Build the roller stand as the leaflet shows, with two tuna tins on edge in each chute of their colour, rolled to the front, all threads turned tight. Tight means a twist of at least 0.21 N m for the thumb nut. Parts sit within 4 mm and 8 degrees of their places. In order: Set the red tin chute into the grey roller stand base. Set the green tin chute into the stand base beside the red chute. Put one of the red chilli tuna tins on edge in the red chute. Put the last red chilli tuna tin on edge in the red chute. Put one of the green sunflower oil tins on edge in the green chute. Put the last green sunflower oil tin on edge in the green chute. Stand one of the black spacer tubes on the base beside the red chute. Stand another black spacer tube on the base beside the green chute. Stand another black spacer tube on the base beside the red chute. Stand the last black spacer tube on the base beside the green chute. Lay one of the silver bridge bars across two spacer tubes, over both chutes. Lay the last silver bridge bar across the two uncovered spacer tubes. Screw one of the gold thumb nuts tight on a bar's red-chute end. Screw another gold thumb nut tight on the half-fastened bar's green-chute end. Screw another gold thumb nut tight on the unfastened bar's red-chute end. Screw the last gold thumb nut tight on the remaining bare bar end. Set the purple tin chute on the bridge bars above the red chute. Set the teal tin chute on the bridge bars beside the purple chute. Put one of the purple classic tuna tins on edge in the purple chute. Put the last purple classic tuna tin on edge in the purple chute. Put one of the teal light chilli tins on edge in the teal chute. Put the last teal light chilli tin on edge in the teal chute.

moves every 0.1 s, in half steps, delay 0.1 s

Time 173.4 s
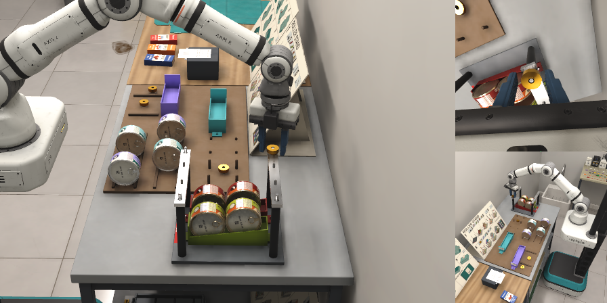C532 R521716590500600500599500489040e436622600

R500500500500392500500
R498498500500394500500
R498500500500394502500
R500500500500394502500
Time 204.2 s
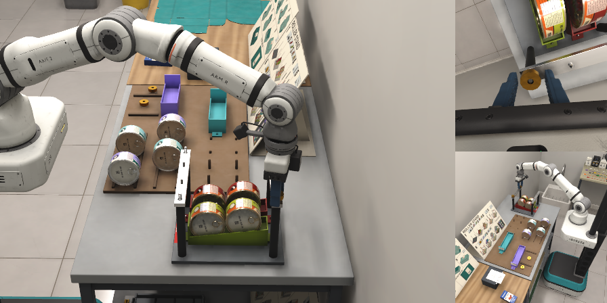C532 R521716543499600501504499600040e438635576

R500500498500392500500
R500500500500392500500
R500500500500394500500
R500498500500394500500
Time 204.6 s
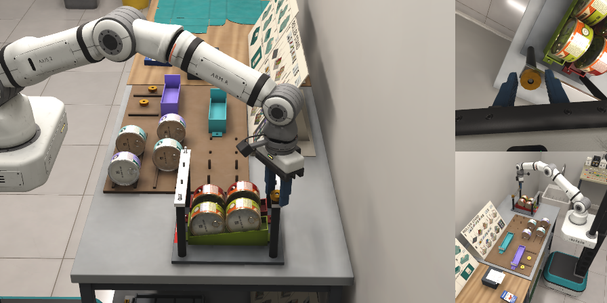C532 R521716543499600500431499572040e438635576

R500498500500394500500
R500500500500394500500
R500500500500394500500
R500500500500394500500
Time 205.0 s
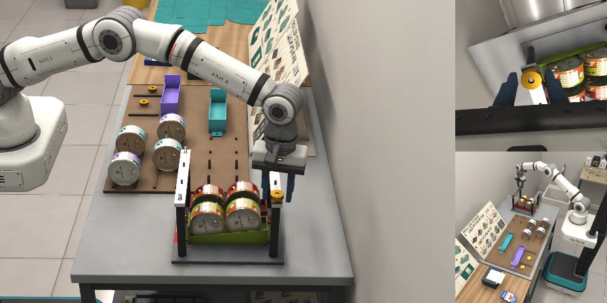C532 R521716543499600500400499501040e438635577

R500498500500394500500
R500498500500394500500
R498498500502402500483
R498500500502442500500
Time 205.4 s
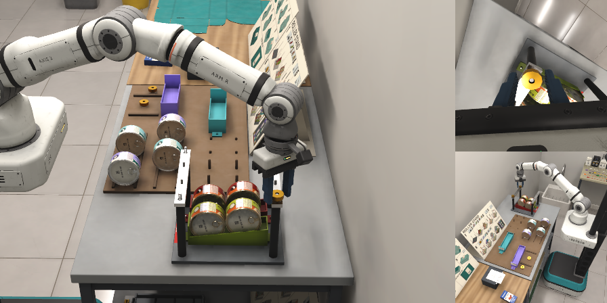C532 R521716543499600500428499431039e438635577

R500500500500488500500
hold
hold
hold
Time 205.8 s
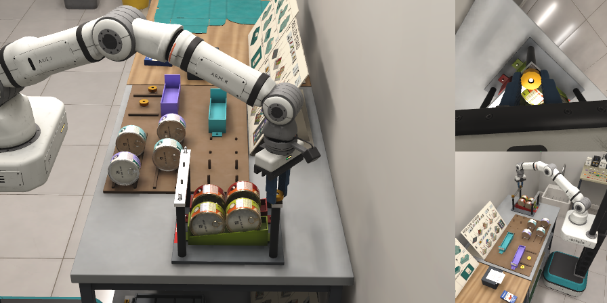C532 R521716543499600500432500427027e438635576

R500500500500500500495
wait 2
R500500502500546500500
R500500502500590500500
R500500502500606500500
R500500502498606500500
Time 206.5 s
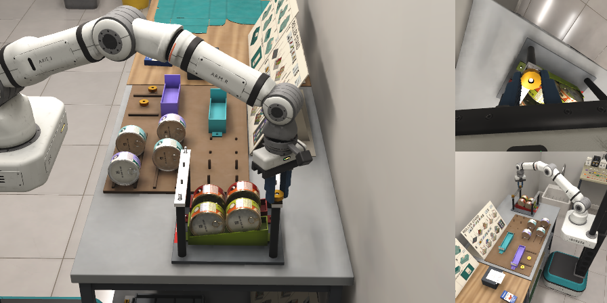C532 R521716543499600500408499462027e438635576

R500500502498606500500
R500500502500606500500
R500500502500606500500
R500500502500606500500
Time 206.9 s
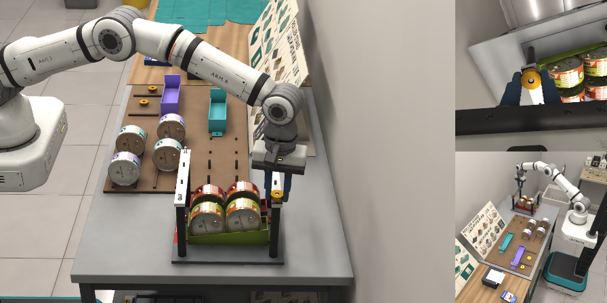C532 R521716543499600500408499539027e438635577

R500500502500608500500
R500500502500608500500
R500500502500606500500
R500500502500606500500
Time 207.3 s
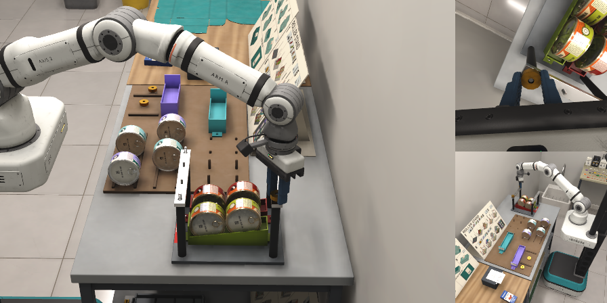C532 R521716543499600501465499593027e438635576

R500500502500606500500
R500500502500606500500
R500500502498608500500
R500500502498608500500
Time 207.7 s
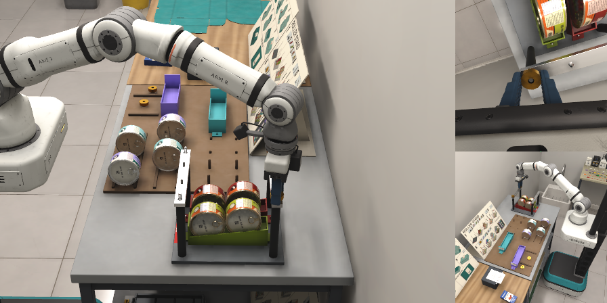C532 R521716543499600501542500591027e438635576

R500500502500606500500
R500500502500606500500
R500500502500606500500
R500500502500606500500
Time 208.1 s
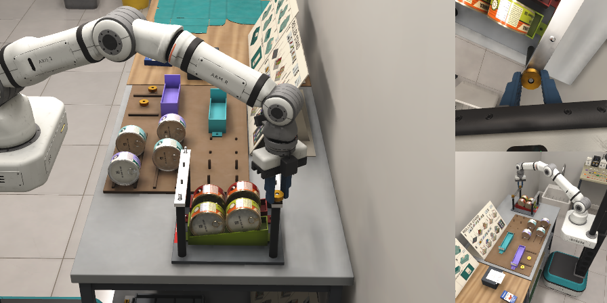C532 R521716543499600500594500533027e438635576

R500500502500606500500
R500500502500608500500
R500500502500608500500
R500500502500606500500
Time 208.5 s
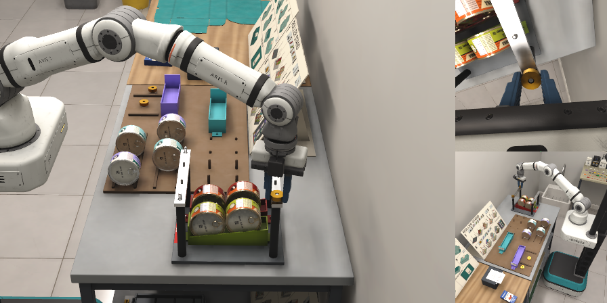C532 R521716543500600501589501455027e438635576

R500500502500606500500
R500500502500606500500
R500500502500606500500
R500500502500598500513
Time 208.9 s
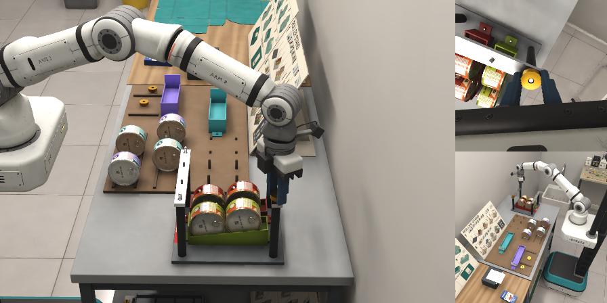C532 R521716543500600501521501402027e438634576

R500500502500558500500
R500500502500506500500
R500500502500452500500
R500500500500412500500
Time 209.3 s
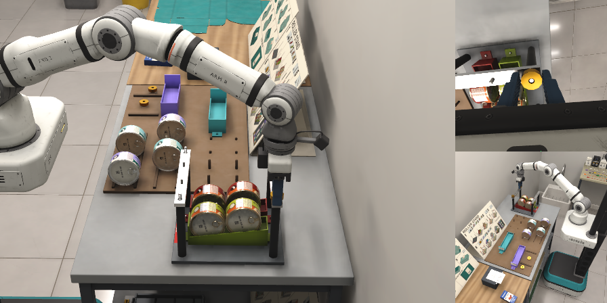C532 R521716543500600500503500400040e438634576

R500500500500396500500
R500500500500394500500
R500498500500394500500
R500498500500394500500
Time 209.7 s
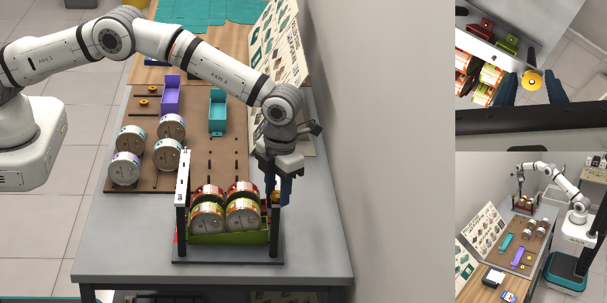C532 R521716543500600500572500430040e438634576

R500500500500392500500
R498500500500392500500
R498500500500394500500
R500498498500394500500
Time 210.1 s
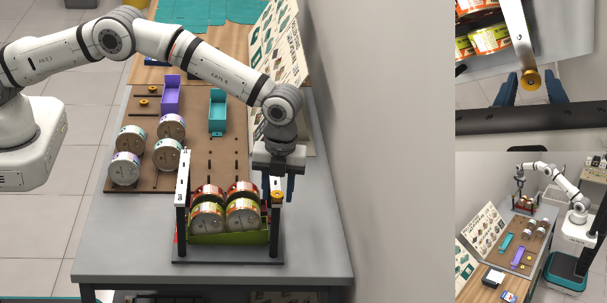C532 R521716543500600500600500503040e438634577

R500500500500394502500
R500500500500394502500
R500498500502394500500
R498498500502394500500
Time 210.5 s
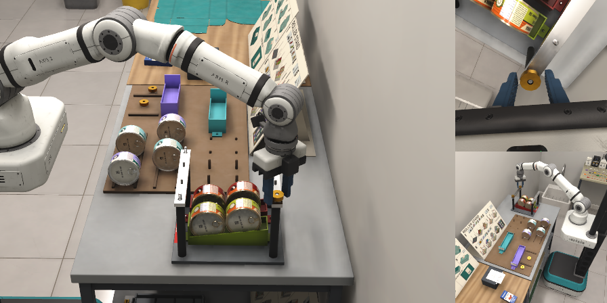C532 R521716543499600500567500574040e438635576

R498500500500394500500
R500500500500394500500
R500498500500394500500
R500498500500392500500
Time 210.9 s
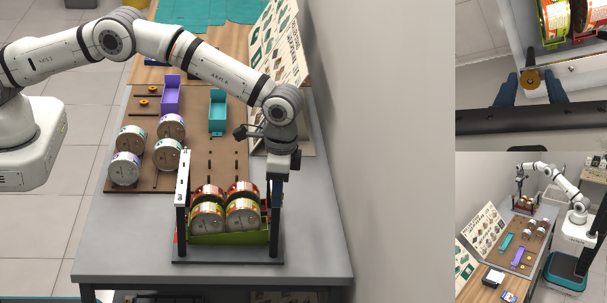C532 R521716543499600501494499600040e438635576

R500500500500392500500
R500500500500394500500
R500500500500394500500
R498498500500394500500
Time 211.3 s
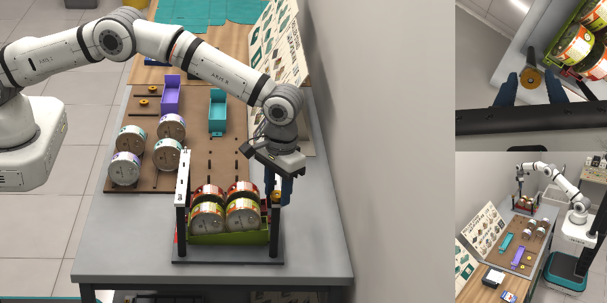C532 R521716543499600500424499565040e438635577

R498498500500394500500
R500500500500394500500
R500500500500394500500
R500500500502394500500
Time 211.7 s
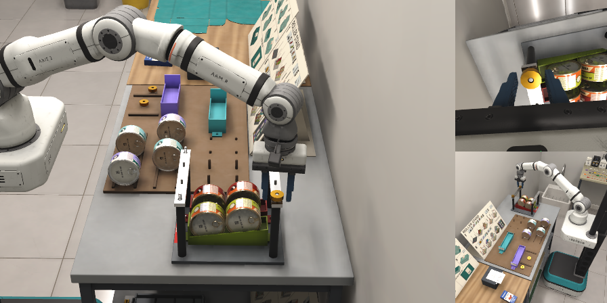C532 R521716543499600500400499491040e438634577

R500498500502394500500
R500500500500402500483
R500500500500442500500
R500500500500486500500
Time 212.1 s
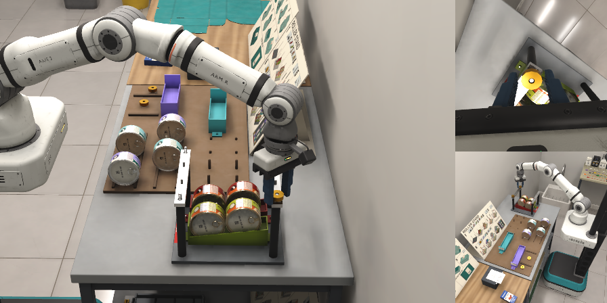C532 R521716543499600500432500427040e438635577

R500500500500504500500
R500500502
R500500502500502500500
R500500502500502500495
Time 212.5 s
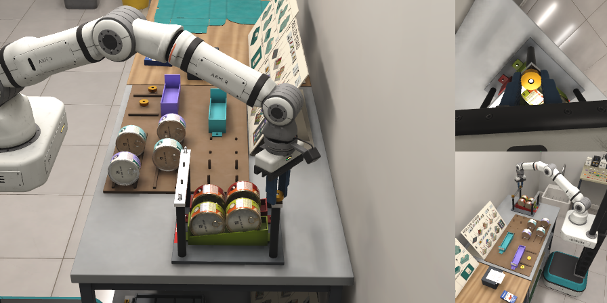C532 R521716543499600500432500427027e438635576

hold
hold
R500500502500544500500
R500500502500590500500
R500500502500606500500
